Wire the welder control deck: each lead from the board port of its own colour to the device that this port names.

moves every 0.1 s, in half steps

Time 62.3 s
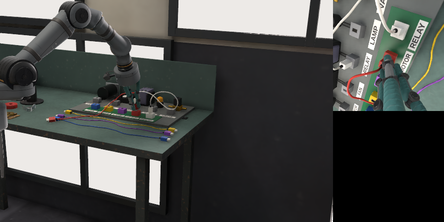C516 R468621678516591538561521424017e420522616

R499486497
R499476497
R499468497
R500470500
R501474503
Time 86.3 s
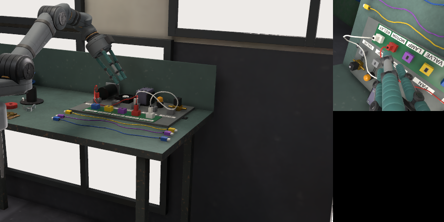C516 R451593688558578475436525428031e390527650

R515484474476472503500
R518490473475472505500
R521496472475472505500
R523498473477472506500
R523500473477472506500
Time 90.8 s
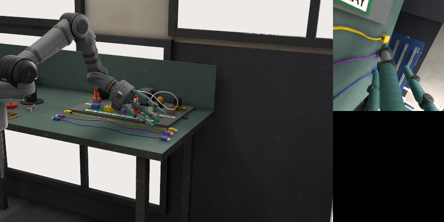C516 R493622636582550472552457574060e415534634

Re502506496
hold
hold
R514506494500502500473
R529512488500504500500
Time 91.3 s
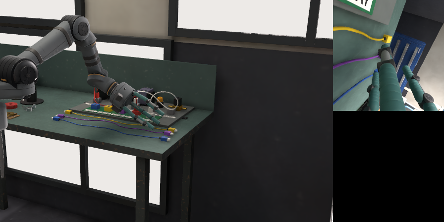C516 R494624635582550472552457574060e416535633

R535518484500506500500
R535518484500508500500
R529520488500506500500
R520518492
R514516494
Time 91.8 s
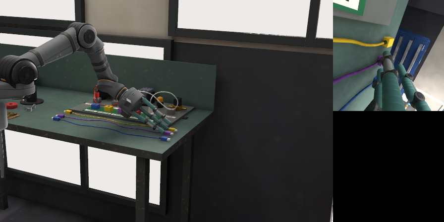C516 R501628632580550467556457571033e422542632

R509512496
R505510498
R504508500
R503506499500500500490
R504506500502500501490
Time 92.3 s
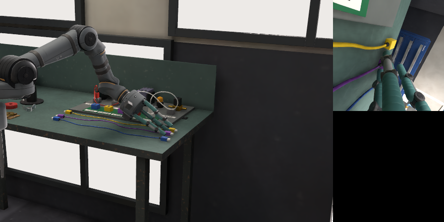C516 R503630631580550467556457571033e423544632

R504506500502500501490
R504504500500500500471
R501502498500500500500
hold
hold
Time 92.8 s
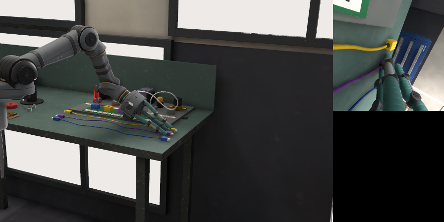C516 R504631631580550467556457571022e424544632

hold
R500498500
R500488500
R500476500
R500466500
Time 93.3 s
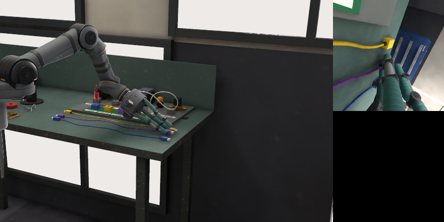C516 R503629631580550467556457571021e423542631

R500464500
R500476500
hold
hold
hold
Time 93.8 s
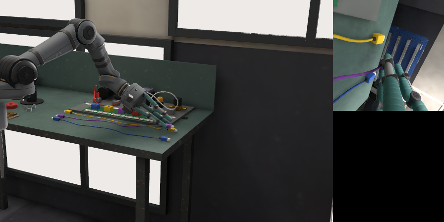C516 R503624631580550467556457571021e422538630

R494484508505504498500
R486466515513508497500
R484460519522512496500
R486462515528518494500
R486464513530520495500
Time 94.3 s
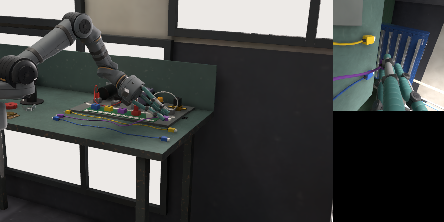C516 R500616634579552468560445558021e418532630

R486464518532520494500
R486464518532520494500
R487464516530520495500
R487466516530520495500
R487466516530522493500
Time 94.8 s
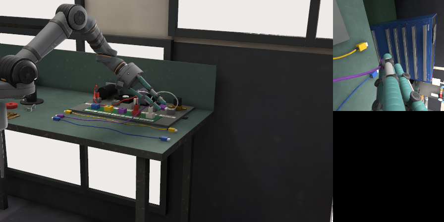C516 R497606639576558469565429527021e414524627

R485466517530522495500
R485466517530522495500
R484468519530524495500
R480472521530524495500
R479476523530522495500
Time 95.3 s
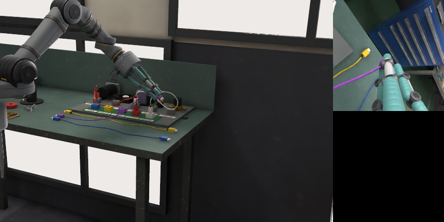C516 R492598644572562470563423492021e410519626

R478478525530522495500
R477482527527524496500
R475486527527524496500
R474490529528524494500
R475490527528526494500
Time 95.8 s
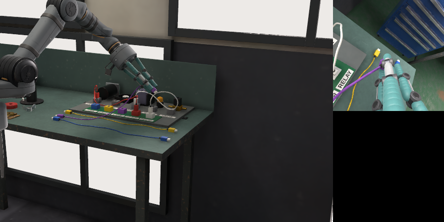C516 R486593651569566471553427458021e406517628

R475494527527526496500
R475498527527524496500
R475498527527524496500
R474498529527526496500
R474498529527526496500
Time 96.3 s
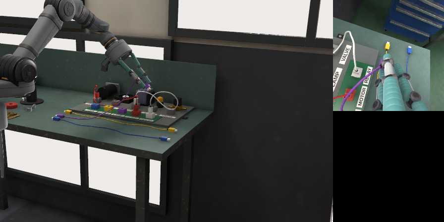C516 R479592659565571473536439429021e403518632

R476498530527526496500
R474500529526526498500
R475500527526526498500
R475498527524528497500
R474498529524528497500
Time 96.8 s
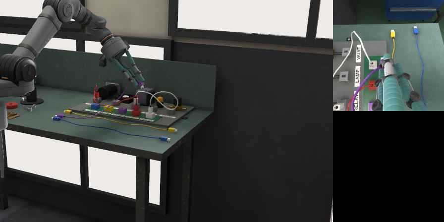C516 R472591667561575474514458410021e400519636

R474498529524528497500
R475498527524528497500
R475498527524528497500
R475500527524528497500
R474500529524528497500
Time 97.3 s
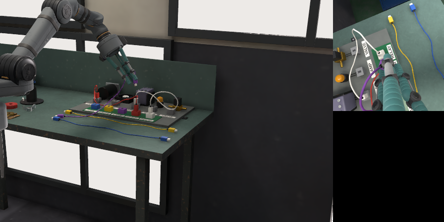C516 R465591674557579476487480403021e398521640

R475498527524530497500
R475498527521530498500
R472502528521530498500
R472504528521530498500
R475506527521530498500
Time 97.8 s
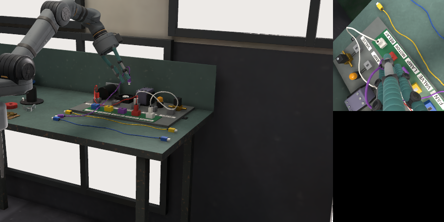C516 R457591682552582477459501409021e395523645

R478512525521530498500
R479518523521530498500
R480524521521530498500
R482532518521530499500
R486548515519526498500e507528508
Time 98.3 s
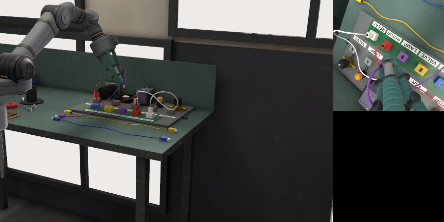C516 R452597688548585479435518426021e394527649

R491564513514522498500
R494570508509512500500
R495566506504504500500
R496550503
R497536501
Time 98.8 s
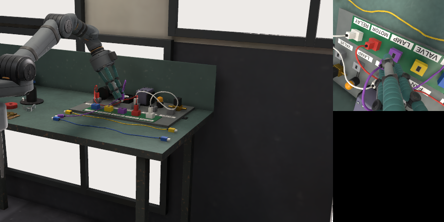C516 R450613690547586480428524435021e396536651

R499526502
R499518502
R499510502
hold
hold
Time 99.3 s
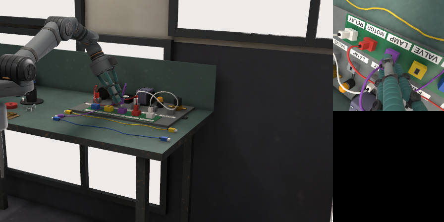C516 R450618691547586480428524435021e396538652

hold
R501504498500504500500
R500510496500508500500
R502510496
R504508497
R505508494
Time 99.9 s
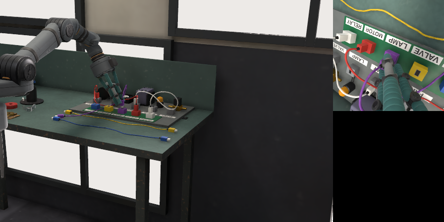C516 R450620690546586479426524437021e397539653

R504508493
R502506496500494500500
R502506501500492500500
R499506502
R498506504
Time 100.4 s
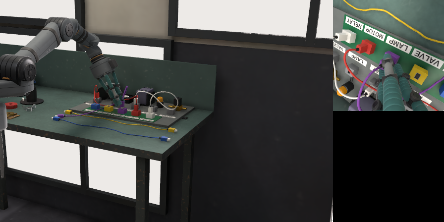C516 R450621689547586481428524435021e397538651

R499508502500510500500
R497508501499518502500
R500510500
R501510498
R501510498502496501500
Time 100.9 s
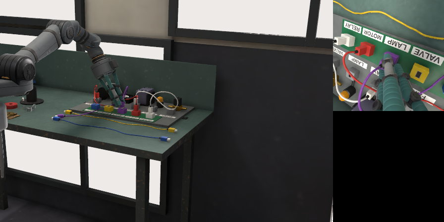C516 R450621690545586476423524441021e397541654

R501512498502492501500
R500512500
R500512500498498504500
hold
hold
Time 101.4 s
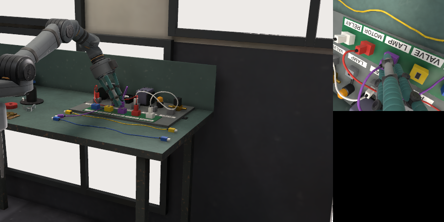C516 R450621690546586478426525438021e397540653

R500506500
R502502501501500503510
R502500501
hold
hold
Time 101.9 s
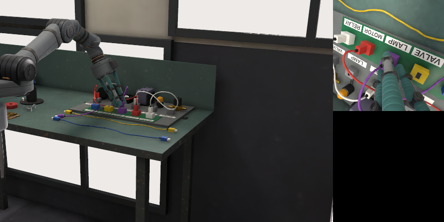C516 R451621690546586479426524438030e397540653

R500500500500498500500
R498500499501484503500
R497500496501472503500
R499498493502466505500
R498498495502466505505
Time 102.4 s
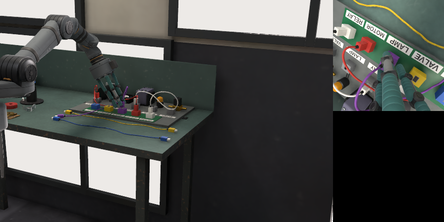C516 R450621689547587487437523426031e397535647

R499498497502466505500
R499500497502466505500
R500500496499466506500
R500500496499464506500
R502498496500464504500
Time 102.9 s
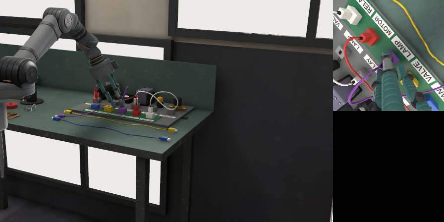C516 R450621688544590503463521409036e399528637

R501498494500466504500
R500500496500466504500
R502500496501466503500
R502500496499466502500
R502498496499466502500
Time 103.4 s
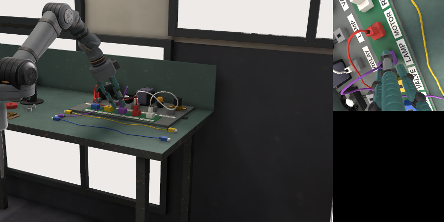C516 R451621687539591516494520402036e402524628

R502500496499466502500
R502500496502464501500
R505500496502466501500
R503500495501466498493
R502500496501464498500
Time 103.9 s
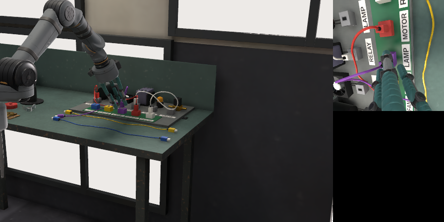C516 R451621686532590528526521406036e405521621

R501500498503464499500
R505500496505466498500
R504500497506466496500
R504500497508466497500
R503502499509468496500
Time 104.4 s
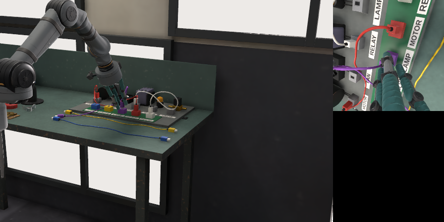C516 R452621685523588541555524420029e410521614

R503500499506480496500
hold
hold
R500500500500500500471
R501500498
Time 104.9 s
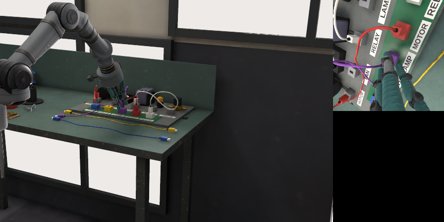C516 R452621685520587546562525426029e411523611

hold
hold
hold
hold
hold
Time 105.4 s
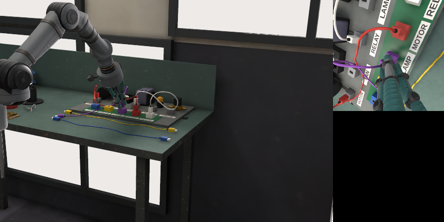C516 R453621685521586546562525426017e411523611

hold
hold
R500494500
R500486500
R500476500
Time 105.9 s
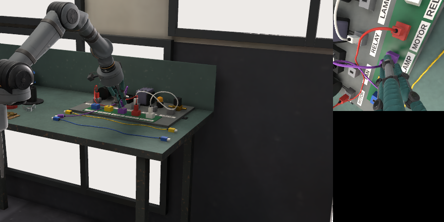C516 R453619685520587546562525426017e411522611

R500468500
R498472499
R500474500
R500482500
hold
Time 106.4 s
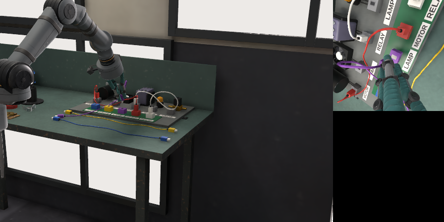C516 R452613685520586546562525426017e409518609

hold
hold
R500482500
R500458500
R502432501
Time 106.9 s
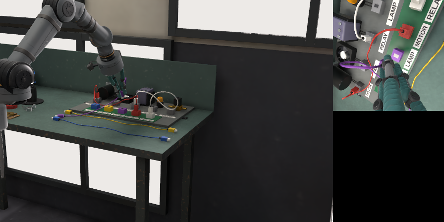C516 R452607685520586546562525426017e408516608

R509418505
R534420513
R561434522
R583460531502500501500
R594486537
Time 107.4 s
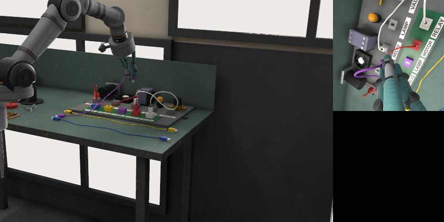C516 R467590690519587546562526426017e413516611

R595512538
R589534537504502497500
R569562528
R545582518e533564519
R522582509e521552506
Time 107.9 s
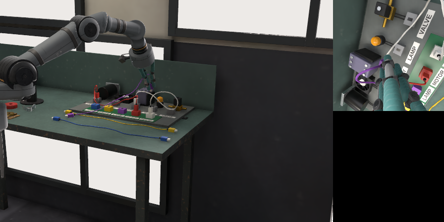C516 R484604697520586546562526426017e426534622

R510572503
R504554502
R502540501
R500528500
R502518501
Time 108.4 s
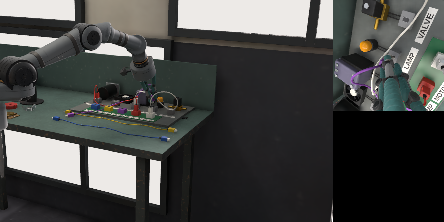C516 R485616697520586547562526426017e428541623

R500510500
hold
hold
hold
R501504498
R500510496
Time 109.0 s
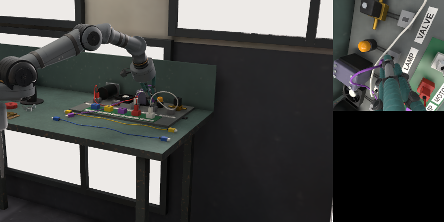C516 R485617697520586547562526426017e429542623

R502512496
R506510501
R507508504
R504508505
R501506503500494500500
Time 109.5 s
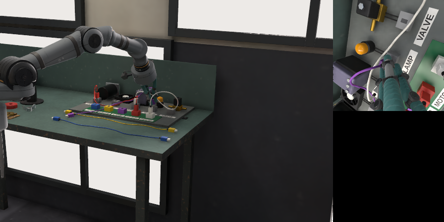C516 R487620698520586547562526426017e429544623

R500506500500490500500
R498506499
R496508498500500500500
R497508496500510500500
R498508499499518502500
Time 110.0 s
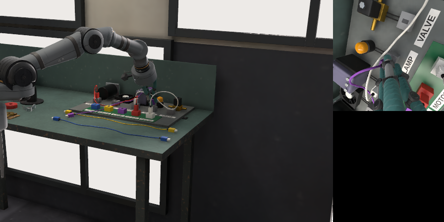C516 R486620697520585549563527427017e430544622

R500510500
R501510503
R502512501498496499500
R500514500498492499500
R500514500
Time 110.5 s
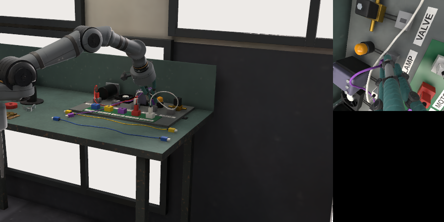C516 R486621697522585548561526425017e429544623

R500514500499498502500
R500512500
hold
hold
R502520501
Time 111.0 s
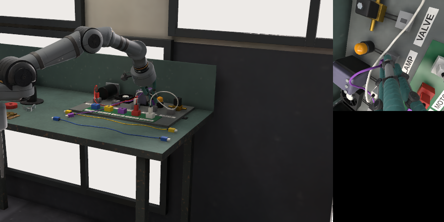C516 R486621697521585548562527426017e429544623

R502526501
R502530501497496501500
R502534501495494502500
R501534503495502502500
R501536503496512503500
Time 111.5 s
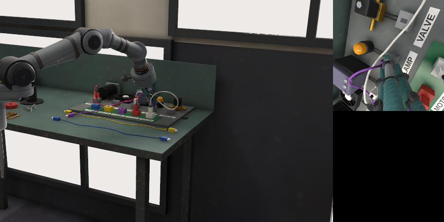C516 R486622697521585549562527426017e430545623

R502532501496504503500
R503530499495490502500
R502530501494496504500
R502528501494506504500
R502518501
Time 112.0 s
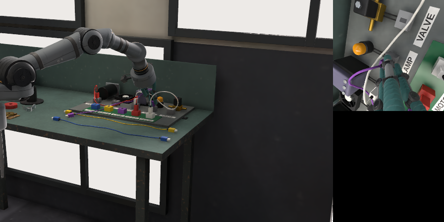C516 R486622697521585549562527427017e430545623

R502508501
R503502499496500503500
R503498499
hold
hold
hold
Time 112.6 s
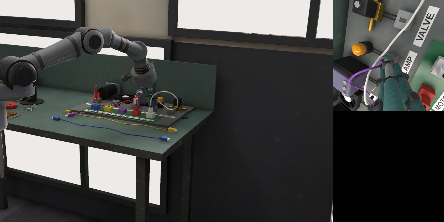C516 R486622697520586547562526426017e430545623

R502500501500500500510
hold
hold
hold
R496498498
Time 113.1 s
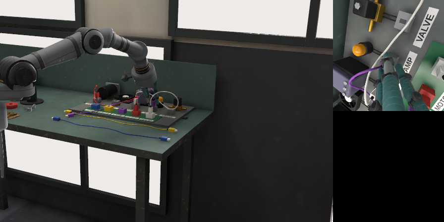C516 R487622697520586547562526426027e430545624

R496482491
R493462483
R489438474
R484420465
R480410460
